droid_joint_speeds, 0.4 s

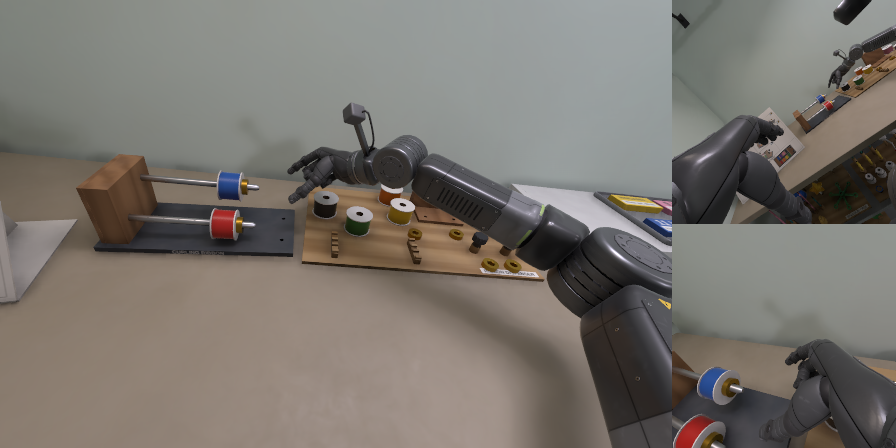R joints 109 52 -83 85 86 -36 66, 726 -191 893, 22 74 -63, 97 -25 5, 60, tips 15 -5 124, 15 98 126, 6 43 74, -10 41 65, -22 41 58. L joints 150 108 -37 128 136 -97 22, 200 330 1067, 45 -21 -87, -79 37 -50, 96, tips 15 12 123, 21 -106 124, 4 -106 125, -13 -107 122, -28 -104 102. Torso joints 97. Base. Head -24 20. Camera 240 -38 1172, 71 -39 -59, -39 -91 13

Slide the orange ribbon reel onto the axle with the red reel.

[0.15, -0.02, -0.02, -0.23, 0.10, -0.41, -0.79, 0.37, 0.000, 0.000, 0.000, 0.000, 0.000, 0.000, 0.000, 0.000, 0.000, 0.000, -0.002, 0.001, 0.002, -0.003, 0.002, 0.00, 0.00, 0.00, 0.00, 0.00, 0.00, 0.00, 0.00, 0.000, 0.000, 0.000, 0.000, 0.000, 0.000, 0.000, 0.000, 0.000, 0.000, 0.000, 0.000, 0.000, 0.000, 0.000, 0.000, 0.000, 0.000, 0.000, 0.00, 0.00]
